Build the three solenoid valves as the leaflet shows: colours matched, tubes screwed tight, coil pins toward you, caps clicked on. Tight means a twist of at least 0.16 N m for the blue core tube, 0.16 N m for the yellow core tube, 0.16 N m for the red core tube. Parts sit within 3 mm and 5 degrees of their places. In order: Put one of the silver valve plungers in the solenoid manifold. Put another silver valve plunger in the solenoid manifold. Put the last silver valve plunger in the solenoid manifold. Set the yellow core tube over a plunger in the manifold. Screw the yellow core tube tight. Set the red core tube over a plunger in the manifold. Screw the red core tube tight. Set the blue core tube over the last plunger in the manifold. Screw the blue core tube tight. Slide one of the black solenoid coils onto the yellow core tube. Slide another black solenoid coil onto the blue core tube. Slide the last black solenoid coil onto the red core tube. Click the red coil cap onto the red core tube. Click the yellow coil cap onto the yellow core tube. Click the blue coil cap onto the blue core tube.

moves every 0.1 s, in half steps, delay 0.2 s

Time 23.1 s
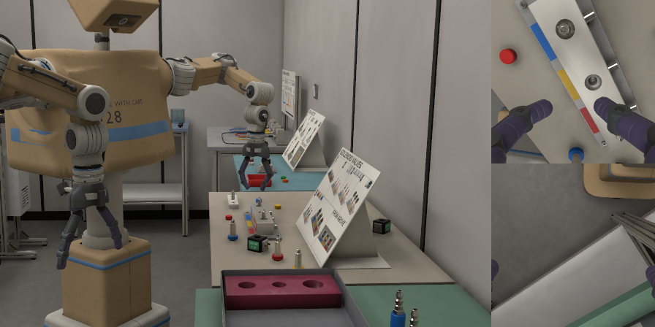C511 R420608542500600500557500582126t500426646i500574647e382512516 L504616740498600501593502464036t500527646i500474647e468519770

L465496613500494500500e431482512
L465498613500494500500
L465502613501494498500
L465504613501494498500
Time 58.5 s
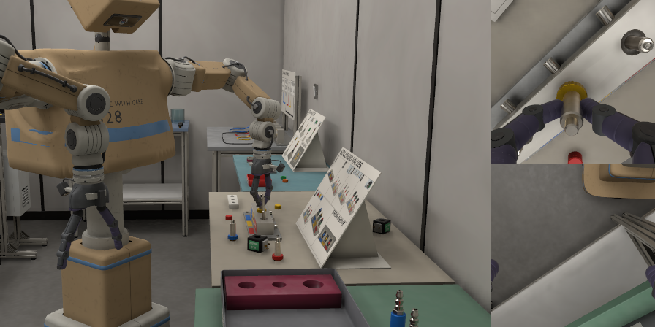C511 R420608542500600500557500582126t500426646i500574647e382512516 L511629730500600500441500419010t500513645i500486646e483527764

L496498499500450500500t500501500i500499500
L497498500500412500500t500503500i500498500
L496500502500390500500t500505500i500496500e498504499
L497500500500384500500t500507500i500496500
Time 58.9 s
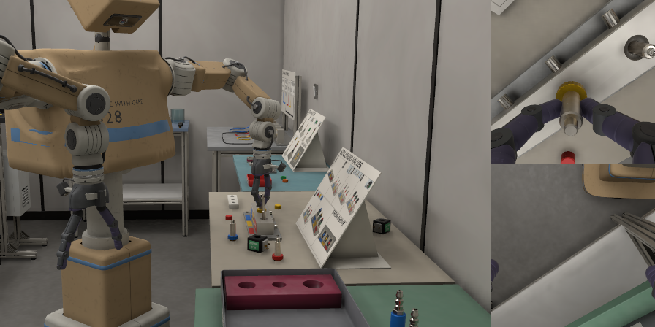C511 R420608542500600500557500582126t500426646i500574647e382512516 L511629729500600500463500407014t500514646i500483647e483527764

L497500500500382500500
L497500500500382500500i500498500
L497500500500382500500
L498500499500380500500
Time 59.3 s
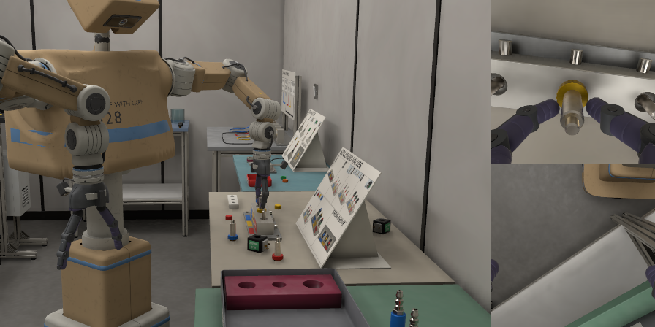C511 R420608542500600500557500582126t500426646i500574647e382512516 L511629730500600500544500410025t500521646i500479647e483527764

Re503500500 L498500499500380500500e500508500
L498500499500380500500
L498500499500380500500
L496502502499382502500
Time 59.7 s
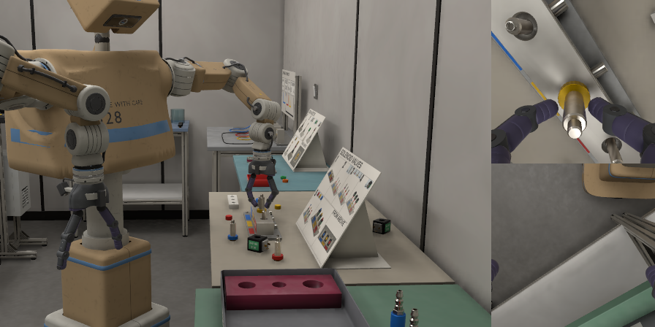C511 R420608542500600500557500582126t500426646i500574647e382512516 L511630729500600500597500475026t500522646i500479647e483528764

L497500500500382500500
L497500500500390500500
L497498497500426500500
hold
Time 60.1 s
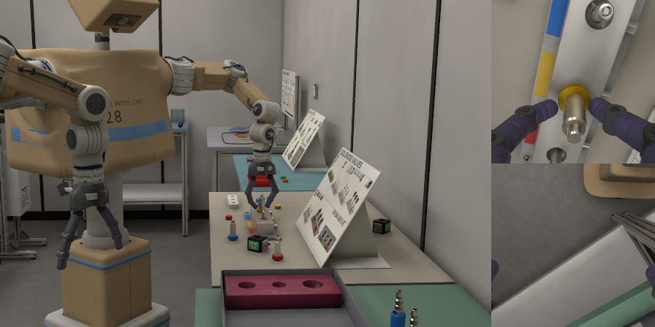C511 R420608542500600500557500582126t500426646i500574647e382512516 L511631730500600500583500556026t500522646i500479647e484528764

hold
L497498500500500500500
hold
Lt500496500i500505500
L499498502
L499500502t500496500i500505500
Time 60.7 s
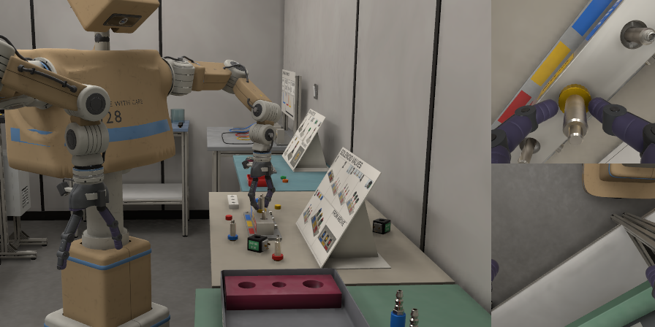C511 R420608542500600500557500582126t500426646i500574647e382512516 L511631730500600500568500573026t500522646i500479647e484528763

Lt500496500i500505500
Lt500496500i500505500
Lt500501500i500505500
Li500506499
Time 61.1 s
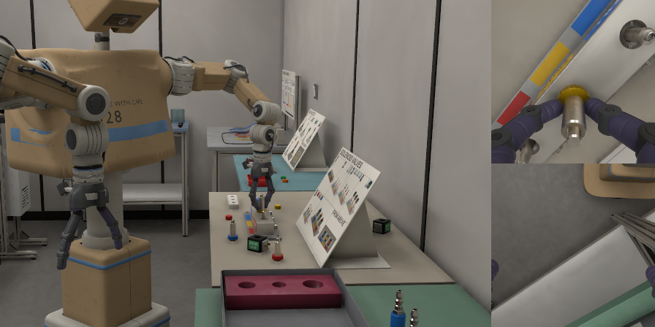C511 R420608542500600500557500582126t500426646i500574647e382512516 L511631730500600500568500573016t500517646i500484647e484528763

L499504502t500487495i500518492
L499510502501508498500t500475488i500534480
L500512503501544498500t500466481i500545467
L500516503500582500500
L500516503500604500500i500545468
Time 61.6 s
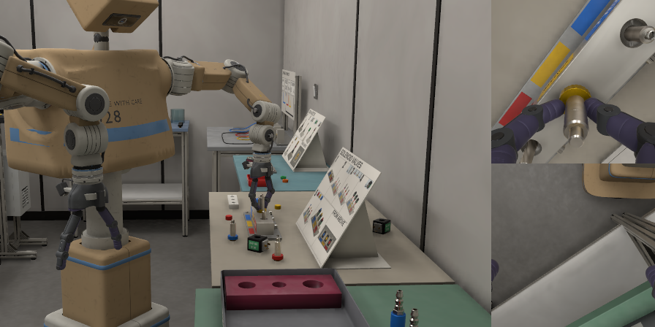C511 R420608542500600500557500582126t500426646i500574647e382512516 L511632729500600500577500564014t500516645i500485646e484528763

L502516501501612498500
L500516500500612497500
L500516500498610499500
L500516500498612499500e501506496
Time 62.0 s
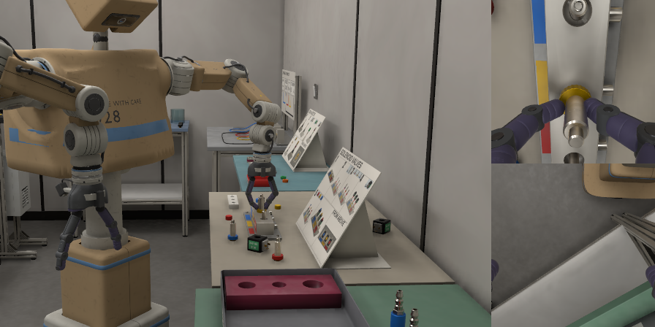C511 R420608542500600500557500582126t500426646i500574647e382512516 L510632730500600500600500494014t500516645i500485646e485528763

L501516498500612497500e501508496
L500514497500612497500e503508497
L500514497498608499500
L498514499497584500500
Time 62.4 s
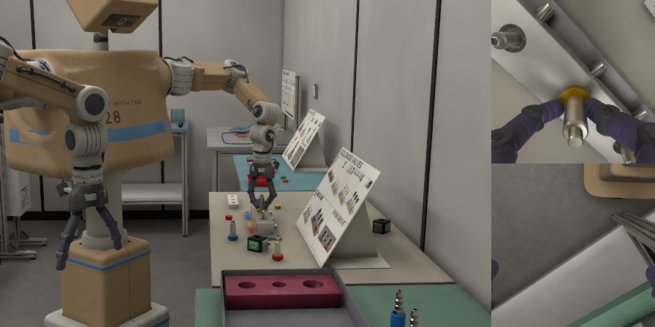C511 R420608542500600500557500582126t500426646i500574647e382512516 L511632730500600501566501425015t500516645i500484646e485529763

L497514497496558499500
L497514497496546499500
L497514497497540500500
L497514497497528500500
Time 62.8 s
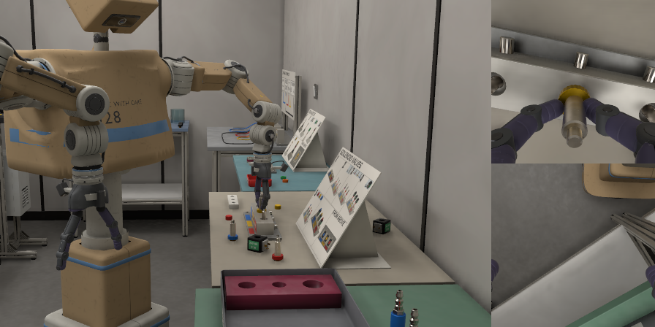C511 R420608542500600500557500582126t500426646i500574647e382512516 L511632730500600501525501403015t500515645i500484646e485529763

hold
hold
L497508497t500469482i500546469
L497502497t500478489i500535480
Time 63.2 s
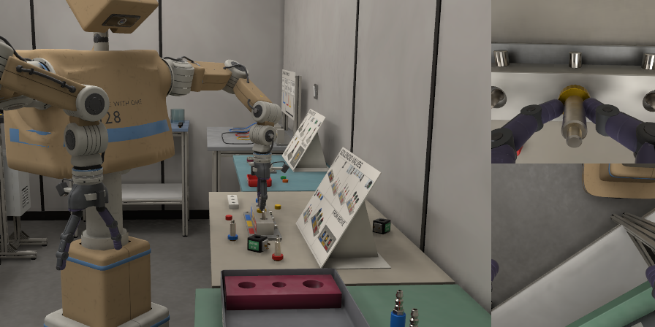C511 R420608542500600500557500582126t500426646i500574647e382512516 L511632730500600501514501401015t500515645i500484646e485529763

L497496497t500498498i500509495
L497488497t500512501i500489500
L497472497t500515501i500486500
L496454499498502499500t500514501i500484501
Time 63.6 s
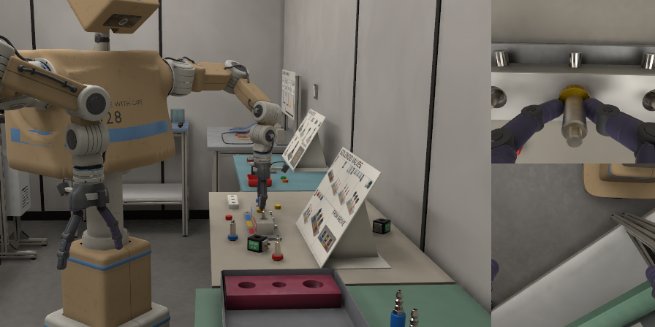C511 R420608542500600500557500582126t500426646i500574647e382512516 L511631730500600500513500401017t500518645i500484646e484528763

L494440500t500506500i500492500
L497436497500500500500t500501500i500498500
L499444492500492500500t500499500
L500458479500480500500
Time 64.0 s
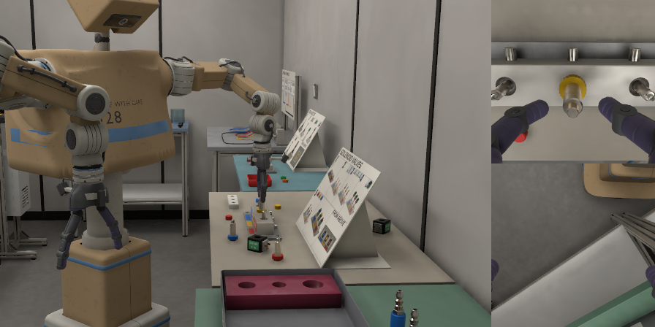C511 R420608542500600500557500582126t500426646i500574647e382512516 L511620730501600500512500401044t500531646i500470646e480526766

L503476457502462501500
L504492437500446503500
L506502420499430502500
L508502409500414500500
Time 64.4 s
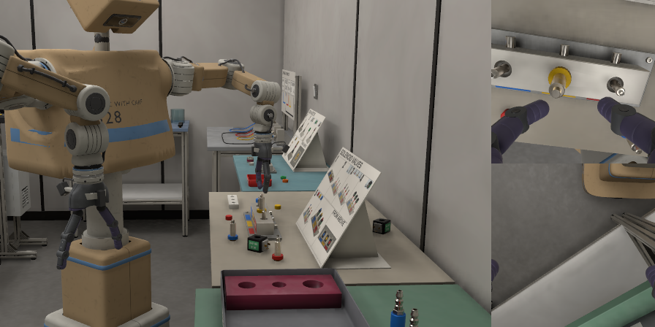C511 R420608542500600500557500582126t500426646i500574647e382512516 L512615722500600500536500407042t500530646i500471646e485527763

L507496410500408500500
L507486413500406500500
L506476407500408500500e566496425
Re502498501 L507472400499406502500e567476410
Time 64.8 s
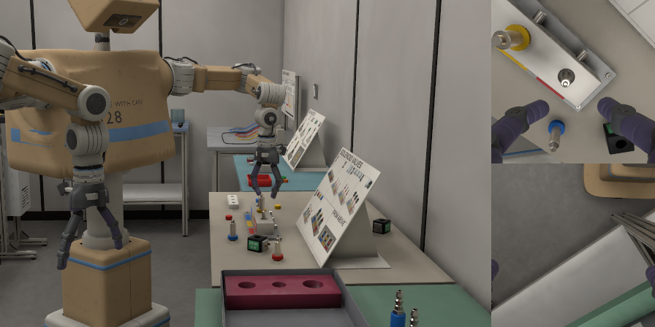C511 R420608542500600500557500582126t500426646i500574647e382512516 L514615703500600500584500446042t500530646i500471646e499530751

Re500500500 L510482394499408502500e562464398
L509494392500408500500e554464386
L509504386500406500500e548464378
L511512390500408500500e534482379
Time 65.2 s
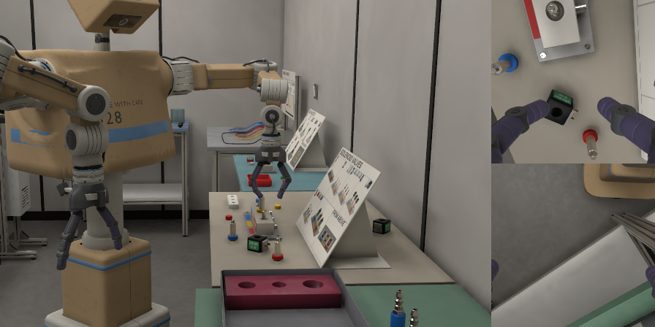C511 R420608542500600500557500582126t500426646i500574647e382512516 L517612681500600500599500510042t500530646i500471646e513524730

L510514397498420499500
L506516405498436499500
L504520422497454500500
L503526442497470500500
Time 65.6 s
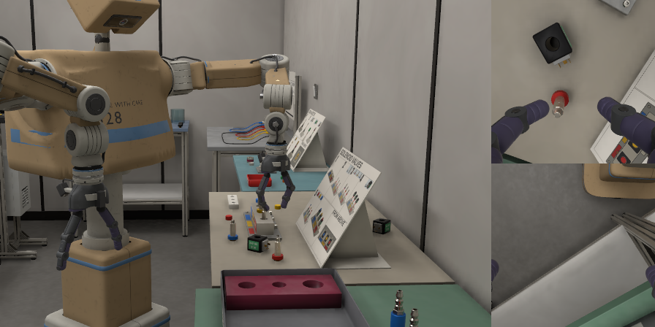C511 R420608542500600500557500582126t500426646i500574647e382512516 L520615659500600501578500563042t500530646i500471646e518522707

L503532466498484499500
L500530484
L500520497
hold
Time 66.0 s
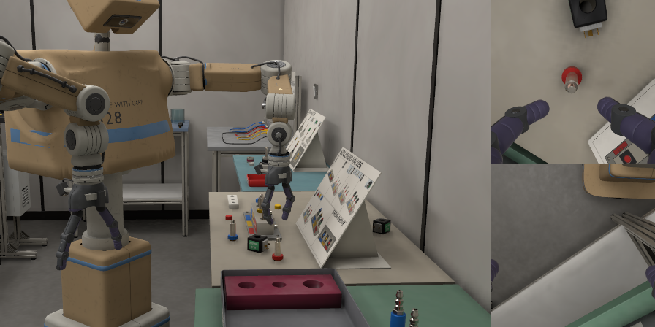C511 R420608542500600500557500582126t500426646i500574647e382512516 L521621650500600500568500573042t500530646i500471646e518527698

hold
L497498503
hold
hold
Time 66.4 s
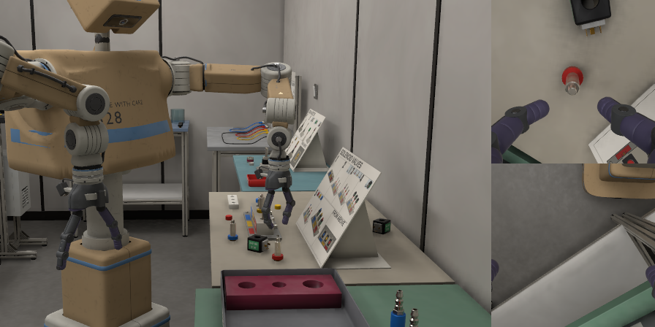C511 R420608542500600500557500582126t500426646i500574647e382512516 L521622650500600500568500573042t500530646i500471646e518528698

hold
L499498504
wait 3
L497508500t500495500i500504500
L498518499
